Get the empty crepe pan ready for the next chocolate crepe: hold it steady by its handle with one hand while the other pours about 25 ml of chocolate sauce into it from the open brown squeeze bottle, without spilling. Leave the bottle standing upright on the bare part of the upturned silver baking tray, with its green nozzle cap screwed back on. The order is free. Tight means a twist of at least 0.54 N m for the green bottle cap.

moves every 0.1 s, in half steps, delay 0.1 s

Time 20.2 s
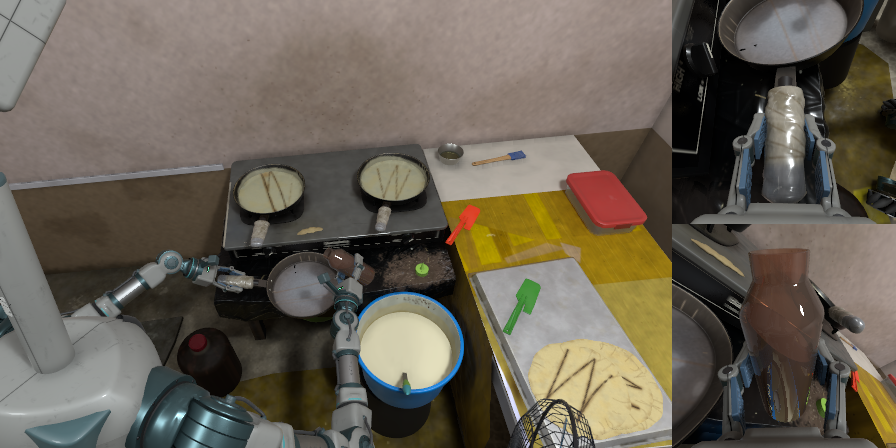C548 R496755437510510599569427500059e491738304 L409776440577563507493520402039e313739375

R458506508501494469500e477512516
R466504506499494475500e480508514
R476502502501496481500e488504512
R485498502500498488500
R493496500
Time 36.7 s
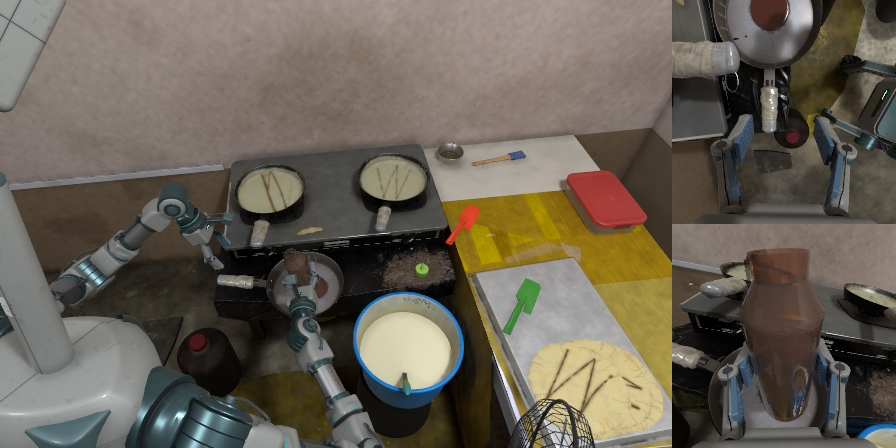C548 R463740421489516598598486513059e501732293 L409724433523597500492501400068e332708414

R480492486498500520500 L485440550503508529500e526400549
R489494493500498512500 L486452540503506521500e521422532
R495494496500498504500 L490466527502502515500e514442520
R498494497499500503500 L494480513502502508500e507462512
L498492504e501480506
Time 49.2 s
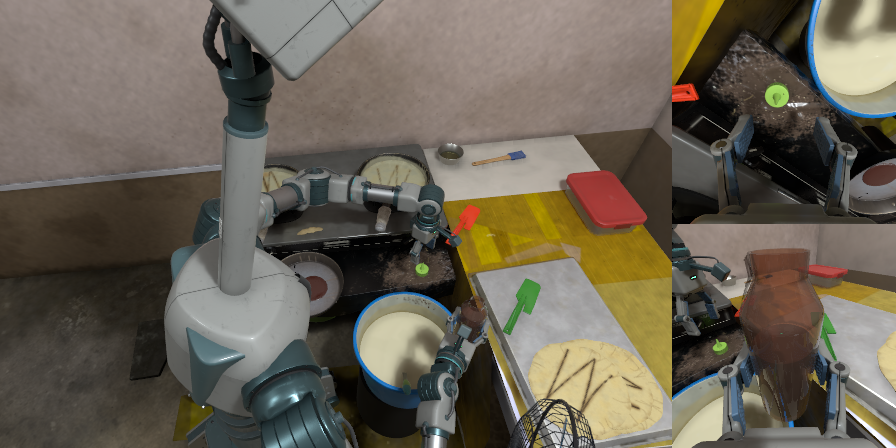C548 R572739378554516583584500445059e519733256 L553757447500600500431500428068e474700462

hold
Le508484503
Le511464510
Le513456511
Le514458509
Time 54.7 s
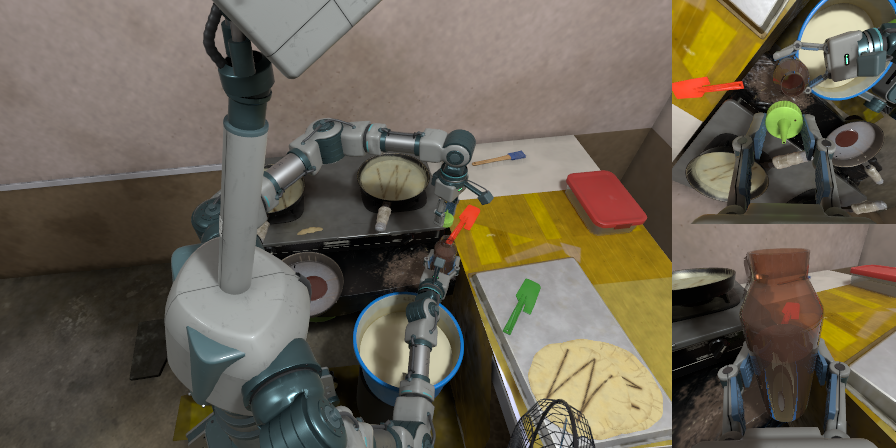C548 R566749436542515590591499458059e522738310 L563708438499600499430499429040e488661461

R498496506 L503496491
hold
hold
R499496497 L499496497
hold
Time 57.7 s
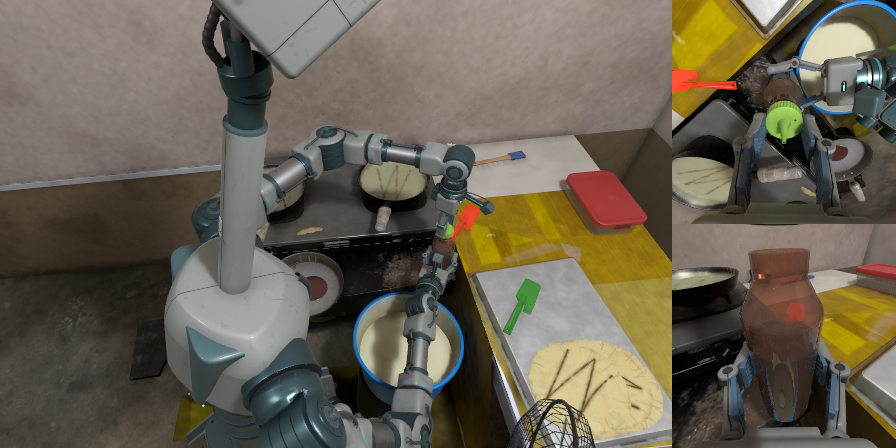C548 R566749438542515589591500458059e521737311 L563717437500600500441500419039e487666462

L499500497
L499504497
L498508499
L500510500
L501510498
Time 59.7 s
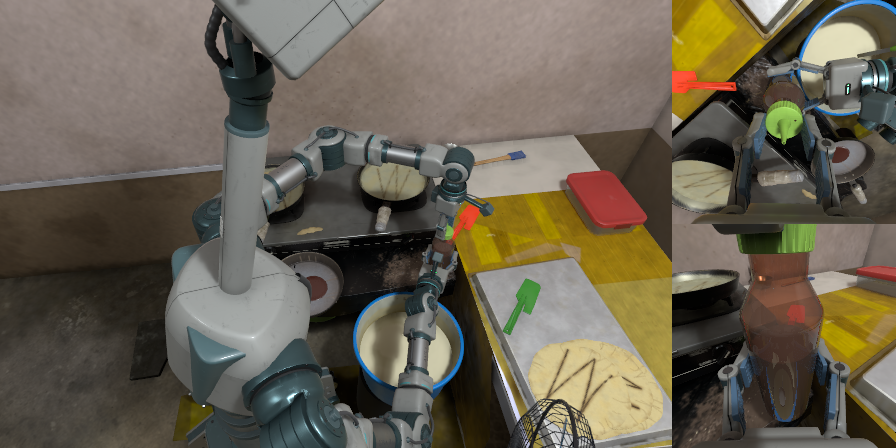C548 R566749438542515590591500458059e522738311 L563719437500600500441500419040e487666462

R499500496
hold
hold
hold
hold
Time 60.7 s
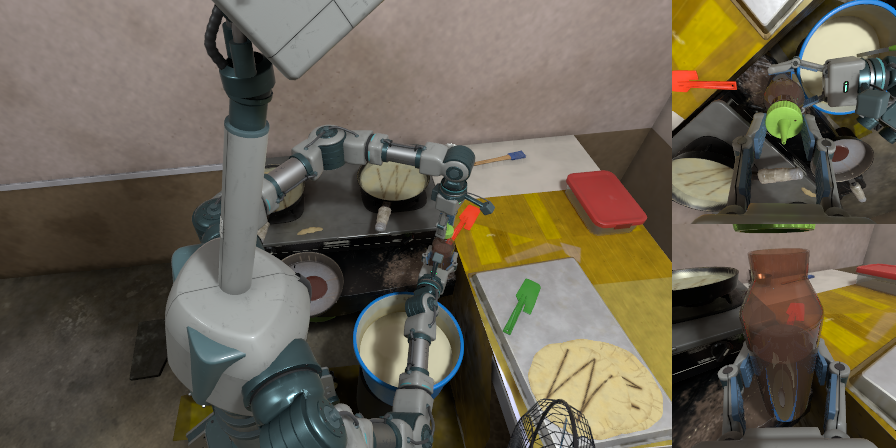C548 R566749438542516590591500458059e522738311 L563718437500600500441500419039e487666462

hold
hold
L499502496
L499508496
L499510497
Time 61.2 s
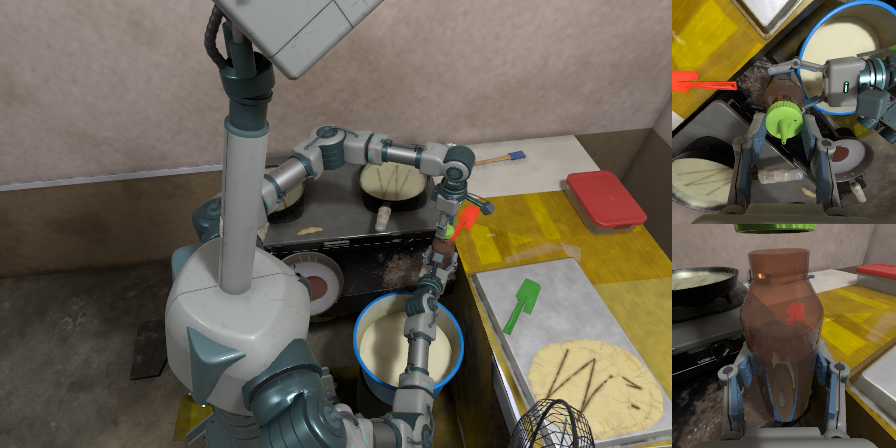C548 R566749438542516590591500458059e522738311 L564719437500600500441500419039e487667461

L499510497
L499510497
L499510497
hold
hold
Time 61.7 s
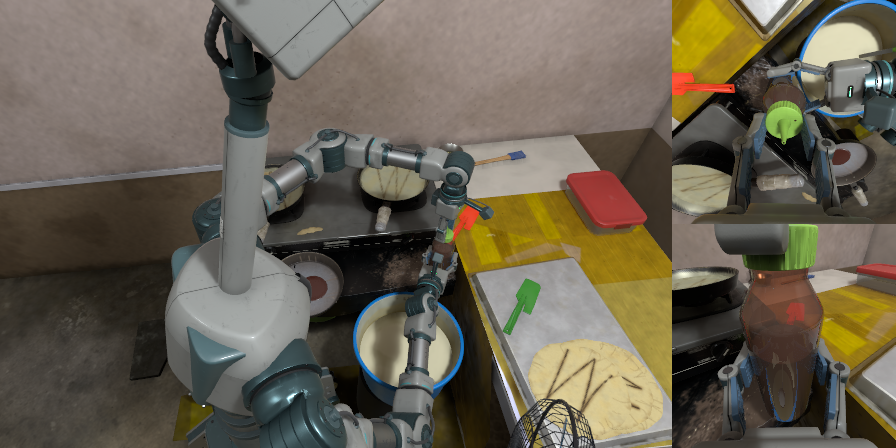C548 R566749438542516590591500458059e522737311 L564723437500600500441500419040e487669461

L497494497
L497496497500500500500
hold
hold
R499490497500496500500 L499494497500544500500
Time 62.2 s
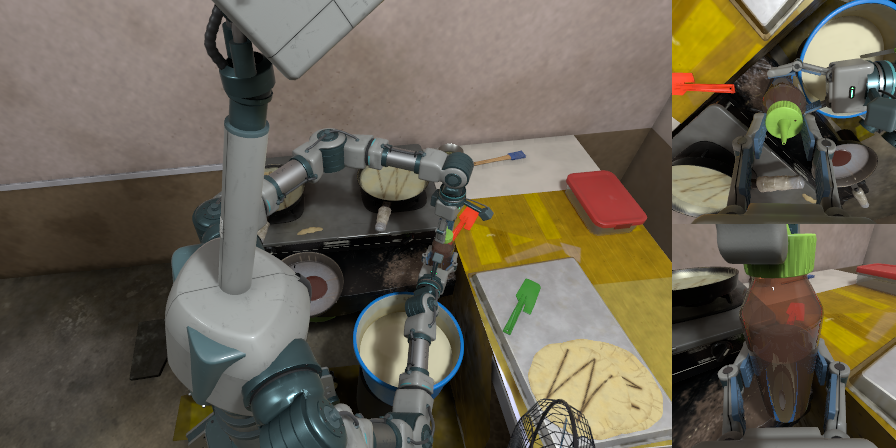C548 R566749438542516590591500458059e522738311 L564723437500600500441500419039e487669462

R497488497500492500500 L499494497500586500500e506498494
R497490497500490500500 L499496497500600500500
R496492499500490500500 L497498497500602500500
R496494499500490500500 L497500497500602500500e506502496
R496492499500490500500 L497498497500602500500
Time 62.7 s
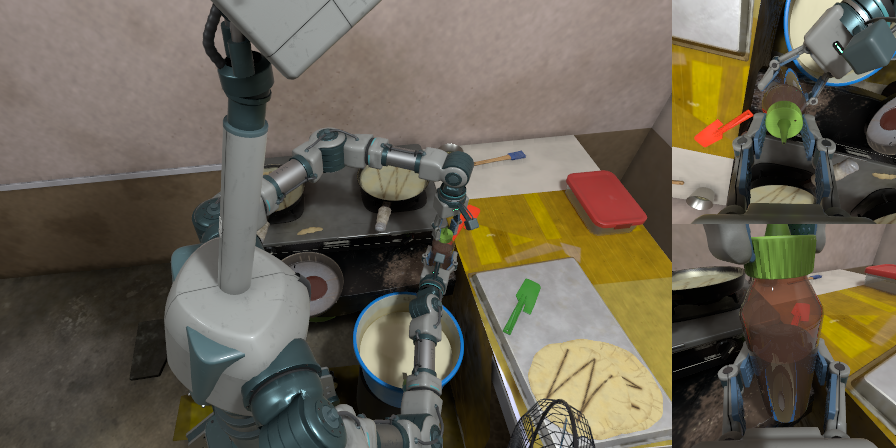C548 R565749437535516592594500465059e528734309 L564723437501600500401501487040e487668462

R496492499500490500500 L497498497499604502500
R498494499500492500500 L497498497499604502500e507502492
R498494499500492500500 L497498497500602500500
R498492499501490498500 L497496497500602500500
R497496501500490500500 L497498497501602503500e509500492
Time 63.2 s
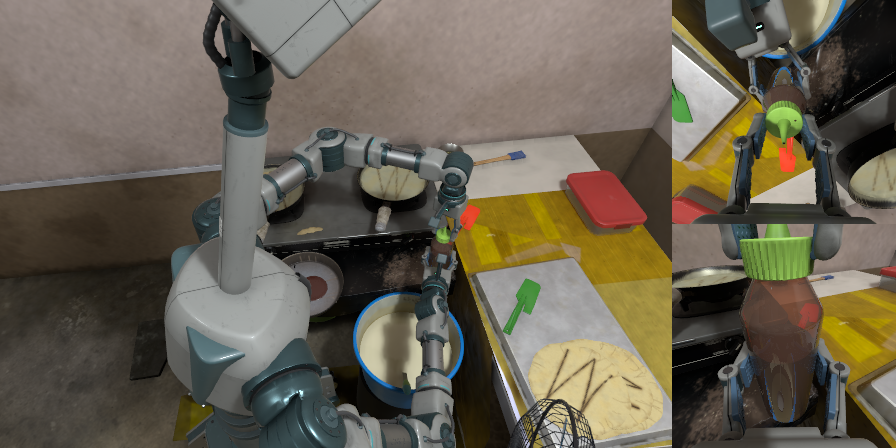C548 R564748438527515595596500473059e533730308 L564723437501600500434501575040e486668462

R499496502500492500500 L499498497501602503500
R500494500500492500500 L497498497501602503500
R500494500498490499500 L497496497500602500500e506500494
R502494501498490499500 L496496499500602500500
R502494501500490500500 L496496499502602501500
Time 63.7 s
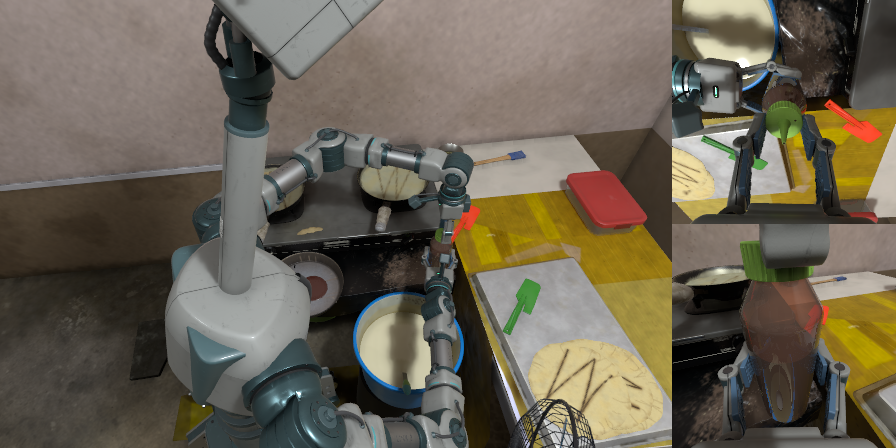C548 R564748439518515597598500482059e538725308 L564723437501600499525500597039e486667462

R503496499500492500500 L497498497502602501500
R503496499500492500500 L499496497502602501500e509498492
R503496499500492500500 L498496499502602501500
R503496497498490499500 L496494499500602500500
R503496497498490499500 L496496499500602500500e508500494
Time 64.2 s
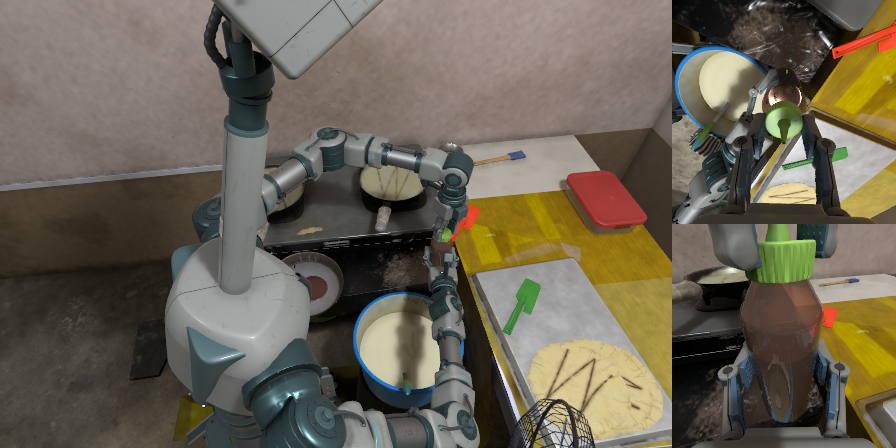C548 R564748440510515598599500490059e543720309 L564723437501600500594500533039e486668462

R505496498500492500500 L499494497502604501500
R503496497499492502500 L499494497502604501500
R501498496499492502500 L497496497502602501500
R501498496500492500500 L497494497500602500500e506498494
R502498494500490500500 L497494497500602500500
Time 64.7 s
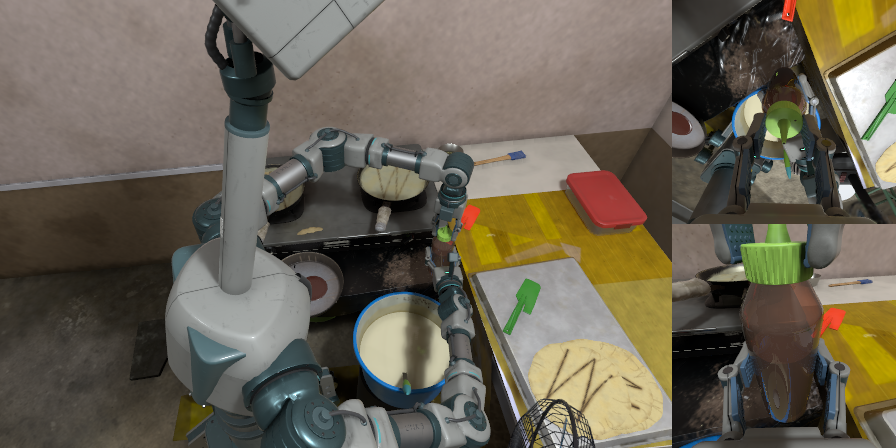C548 R565748440502515599600499499059e546716311 L564723437501600500580500440039e487667462

R502496494497490501500 L497492497500602500500
R502498494499492502500 L497494497500602500500e508500494
R502498494499492502500 L497494497500602500500
R502498494499492502500 L497492497500596500500
R499498496499492502500 L497492497499564502500
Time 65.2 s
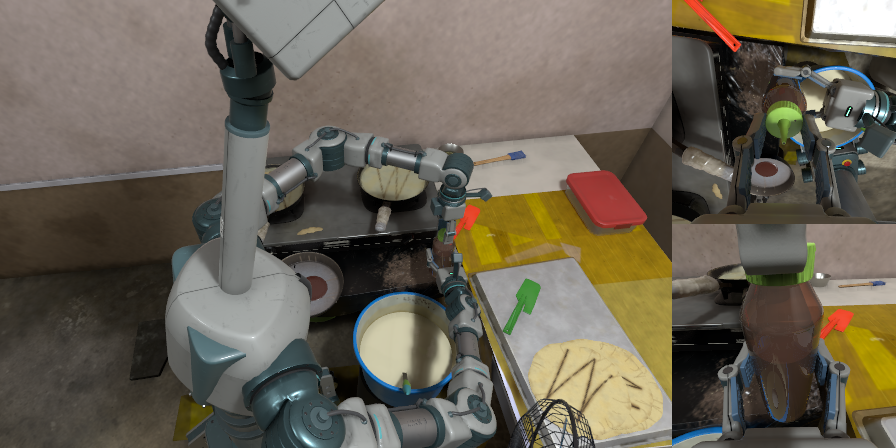C548 R565748439494515599600499506059e548713311 L564723437501600500498500400040e487667462

hold
hold
hold
hold
hold
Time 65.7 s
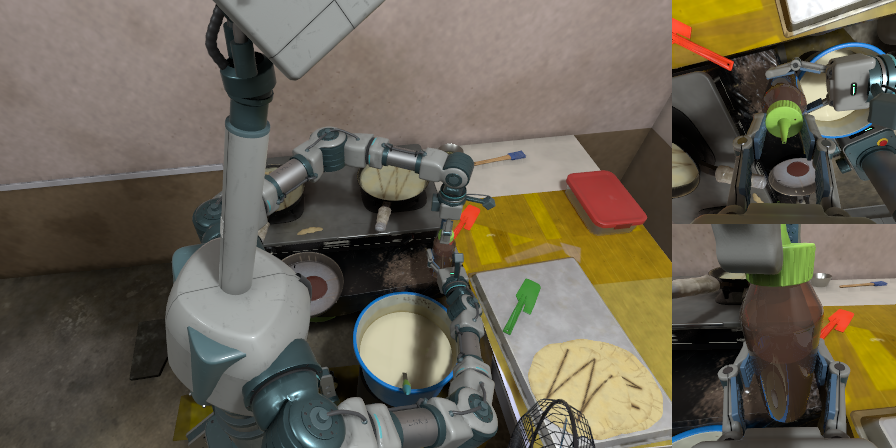C548 R565748439494515599600499506059e548713311 L564723437500600500482500402039e487668462

hold
hold
L495492496500508500525
hold
L497494497
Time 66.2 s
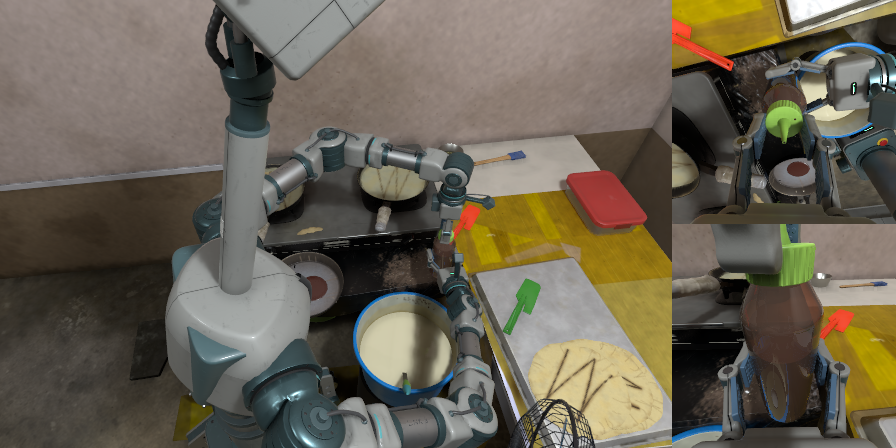C548 R565749438492515598600500508059e548712312 L564723437501600500480500402048e486667462

hold
hold
hold
L499492497
L499484497
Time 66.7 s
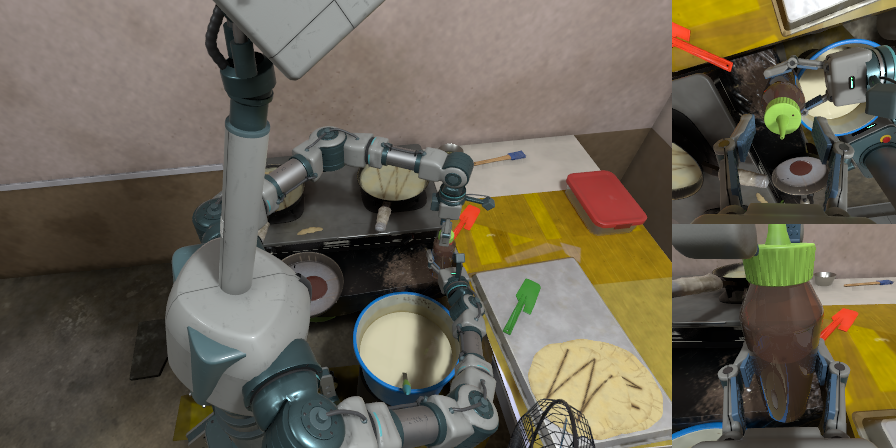C548 R565749439491515598600500509059e548712312 L564723437500600500478500402065e487667462

L499466497
L501438498e507470492
L494420500502496501500e504460495
R499492497 L479422506502490501500e492466504
R501494496500506500500 L461442516500482500500
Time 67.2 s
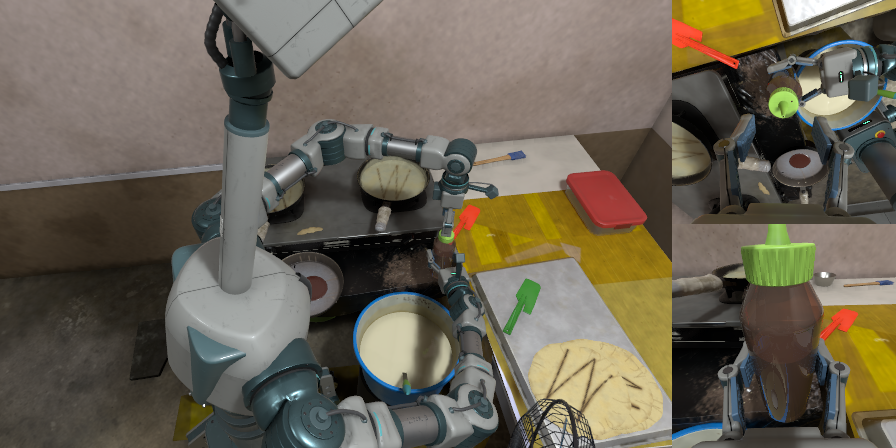C548 R565749439491515598600500509059e548712312 L563709438500600500480500402065e485659463

R508486494500512500500 L442462527500472500500
R514484490500520500500 L430478531500466500500
R525476488502530501500 L428482532500464500500
R529472484503534499500 L436486527499468502500
R532472481501536498500 L454490518499478502500
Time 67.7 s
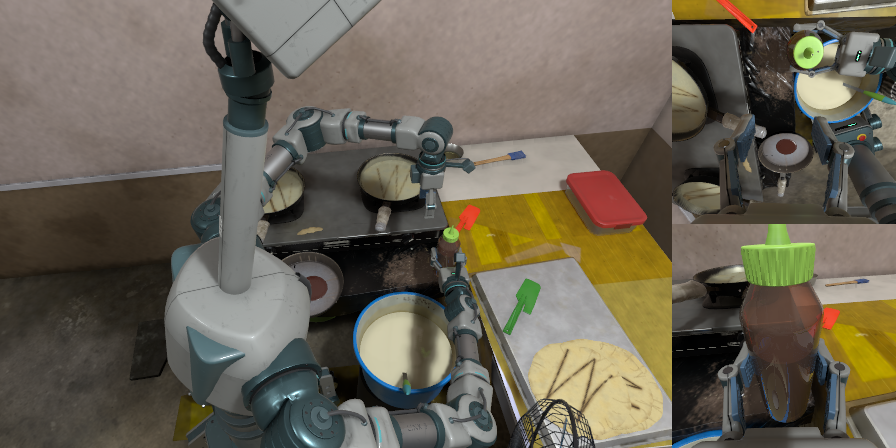C548 R570745437510516598600500490059e545717307 L546701446502600501508500400065e469658473

R532472481500538500500 L471494509499488502500
R534472482502538501500 L487496502499494502500
R533470484503538499500e447554514
R531470483503538499500 Le505498498
R532472481503538499500
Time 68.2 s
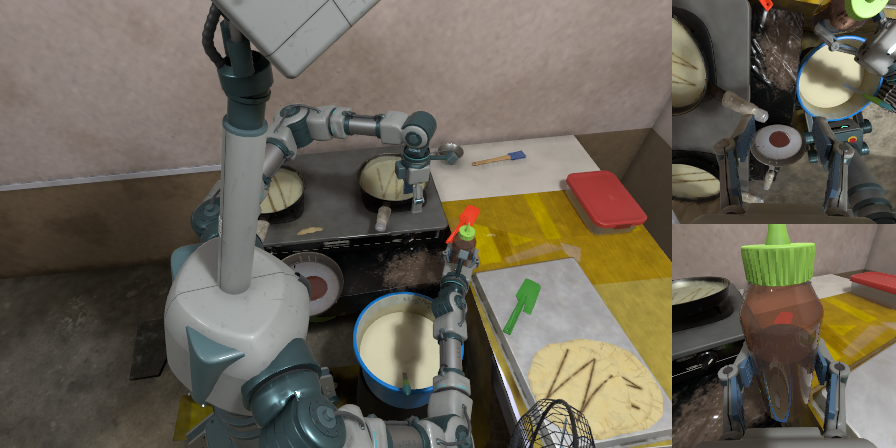C548 R579739432543516589590500457059e534730306 L541701448501600500517500401065e466658475

R537472479503536499500 L499494497
R548478472502532501500
R565484465502524501500
R579492459501518498500
R590496453501512498500
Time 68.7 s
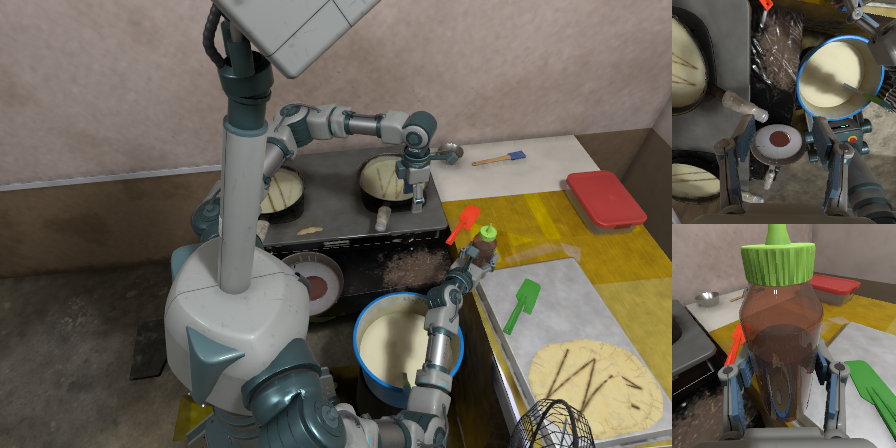C548 R594735425566516573574500433059e529733310 L541701448501600500517500401065e466657475

R593496449500510500500
R596496448500510500500
R595496450500510500500
R596496448500510500500
R594496448500510500500
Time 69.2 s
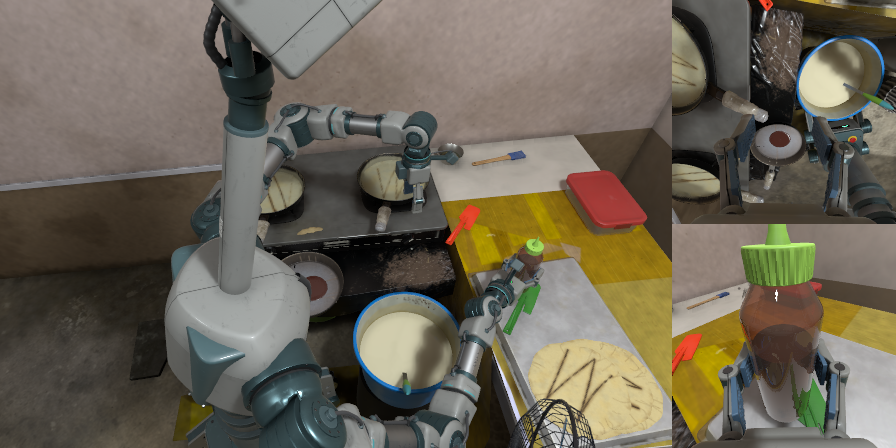C548 R621736412573516567567500426059e538725307 L541701448501600500517500401065e466657475

R591498449500510500500
R581500454500508500500
R560508466500506500500
R537516479498504499500
R512520489
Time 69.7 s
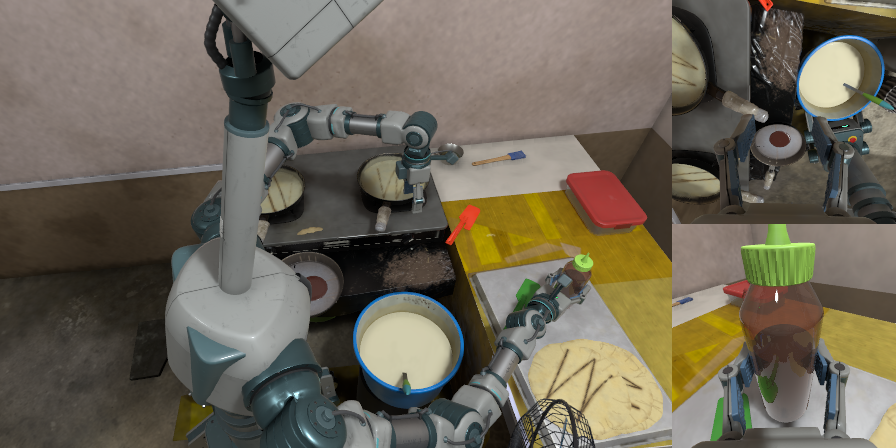C548 R643739400577516561562500422059e543719312 L541701448501600500517500401065e466657475

R499516496500502500500
R494512498
R496506499
R496500499
hold
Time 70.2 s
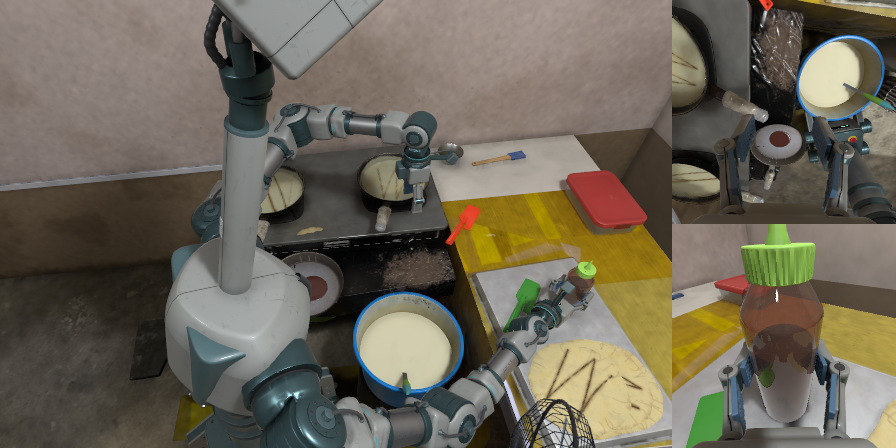C548 R644744400578516561561500421059e541720315 L541701448501600500517500401065e466657475

R497502497
hold
hold
hold
hold
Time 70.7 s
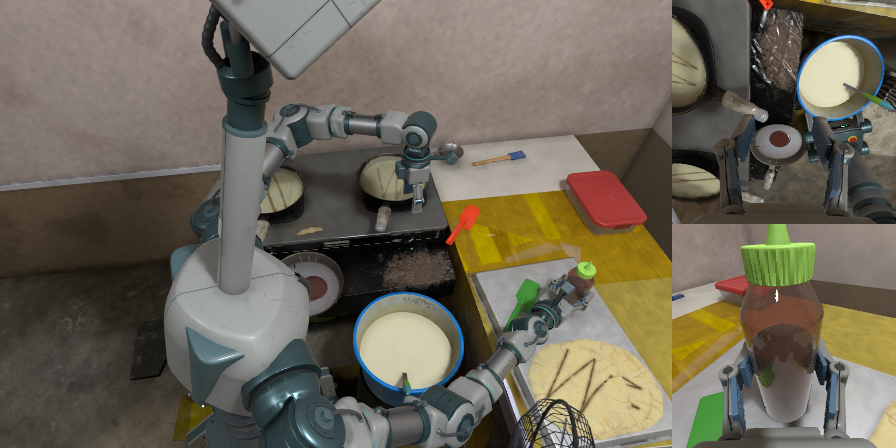C548 R644744400578515561561500421059e541720316 L541701448501600500517500401065e466657475

L501496498
hold
L500496500
hold
hold
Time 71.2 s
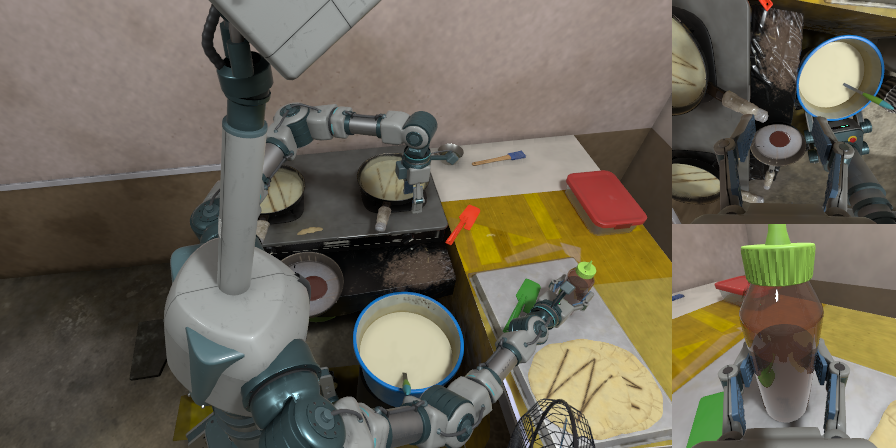C548 R644744400578515561561500421059e541720316 L541701448501600500517500401065e466657475

R497502497500500500537
hold
hold
hold
hold
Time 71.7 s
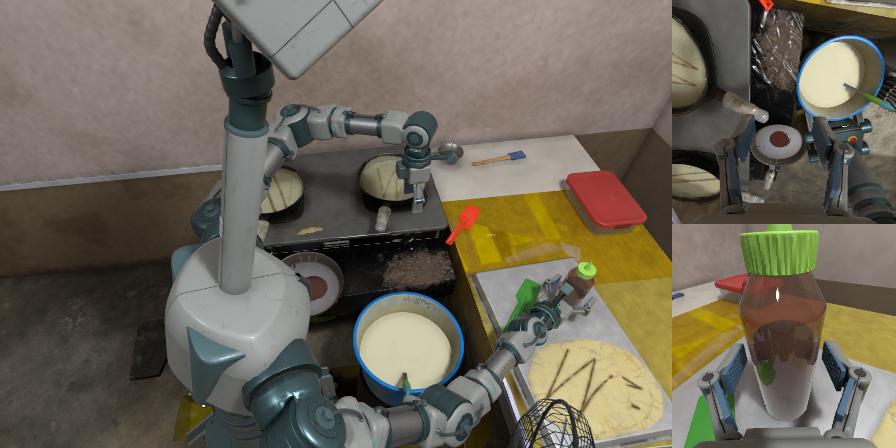C548 R643745400578515561561500421096e540720316 L542701448501600500517500401065e466657475

hold
hold
hold
R498492495
R493490489
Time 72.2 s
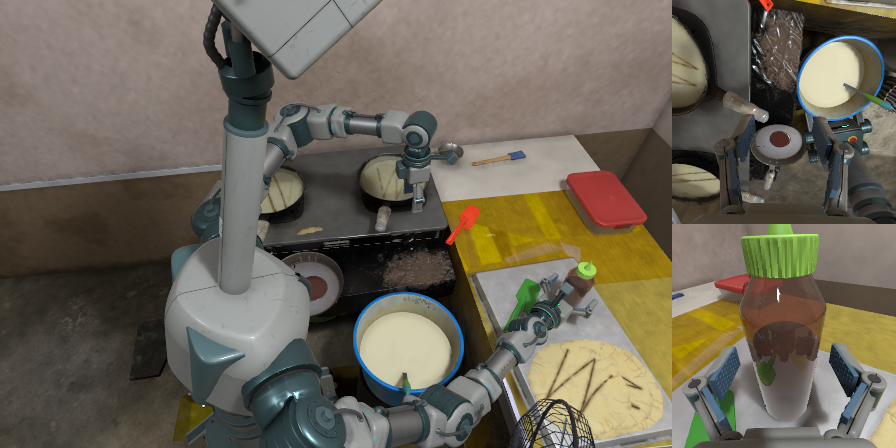C548 R643745400578515561561500421096e540720316 L541701448501600500517500401065e466657475

R482490483
R465490471
R452488462e488532430
R447478457e487528426
R448468459e490516429
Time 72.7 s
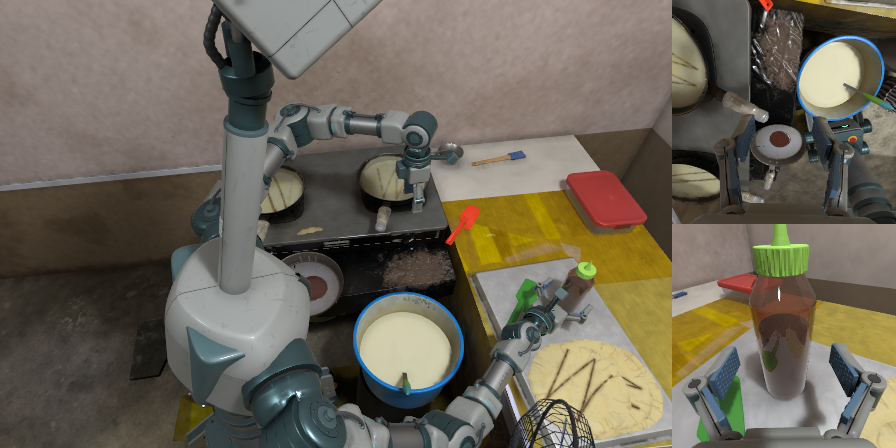C548 R635742393578516560561500421096e539727299 L541701448501600500517500401065e466657475

R457454466e502502439
R467444474e510490451 L499498497
R479450482499498502500e513486468
R487460489e510486484
R494476494e508492496
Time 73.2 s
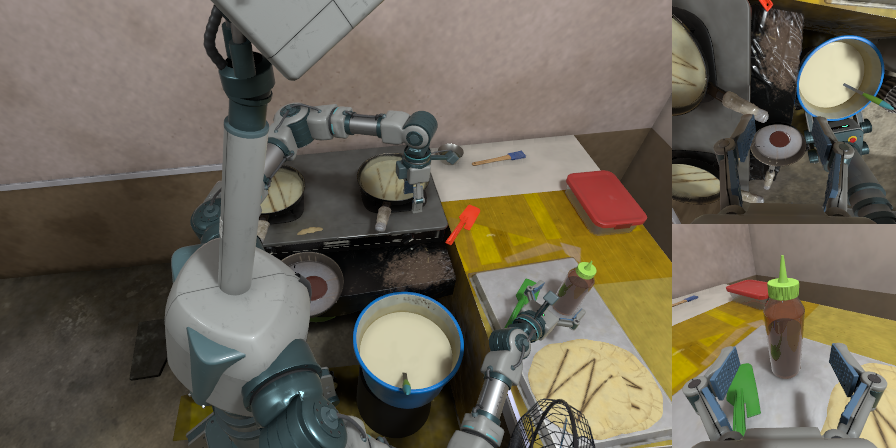C548 R626731386578516561562500421096e540726286 L542701448501600500517500401065e466657475

Re503496503
hold
hold
R498496499
hold
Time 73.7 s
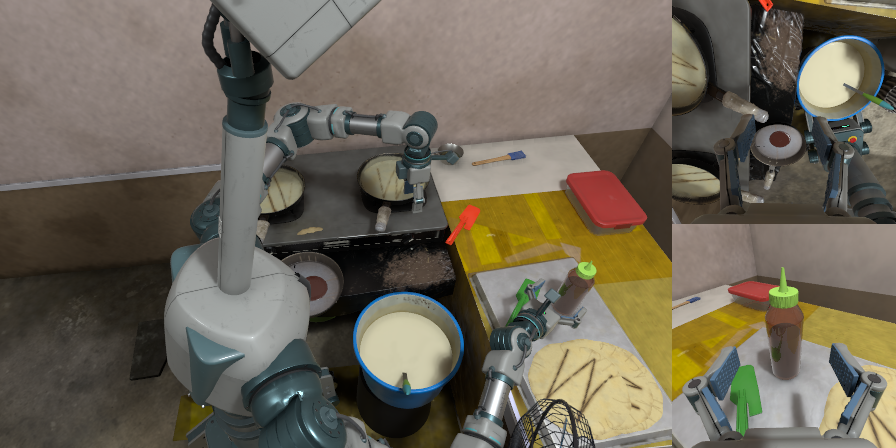C548 R626729386578516561562500421096e540725285 L542701448501600500517500401065e466657475

hold
hold
hold
hold
hold
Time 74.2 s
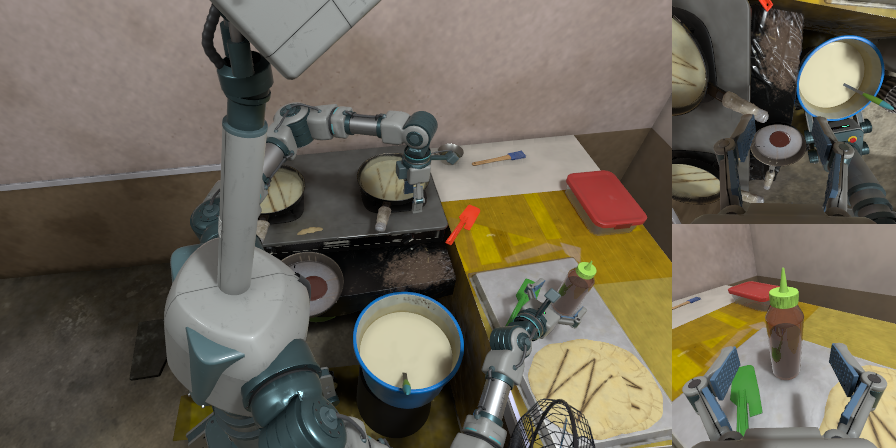C548 R626729386578516561562500421096e540725285 L542701448501600500517500401065e466657475

hold
hold
hold
hold
hold
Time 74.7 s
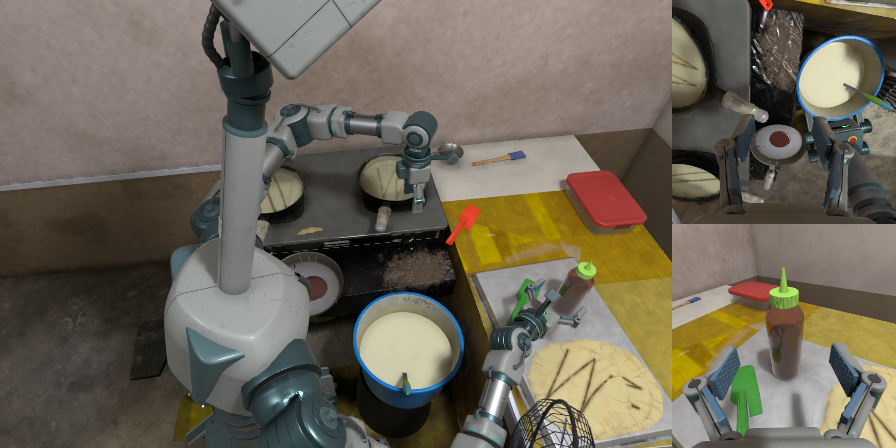C548 R626729386578516561562500421096e540725285 L542701448501600500517500401065e466657475

hold
hold
hold
hold
hold
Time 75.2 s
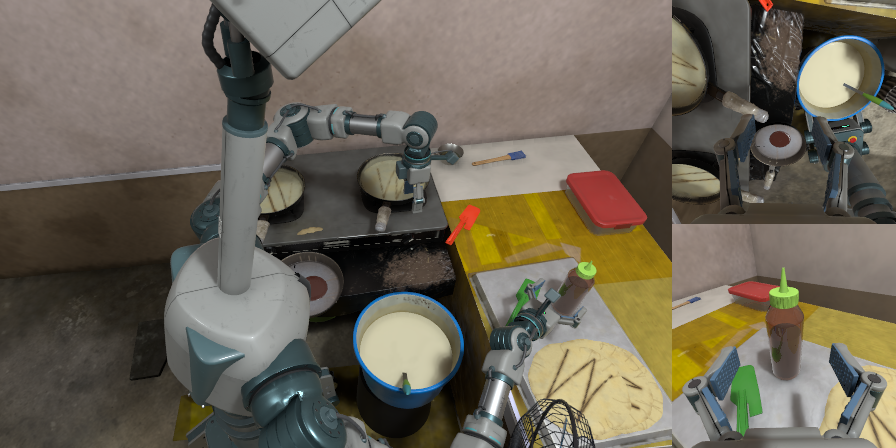C548 R626729386578516561562500421096e540725285 L542701448501600500517500401065e466657475

done
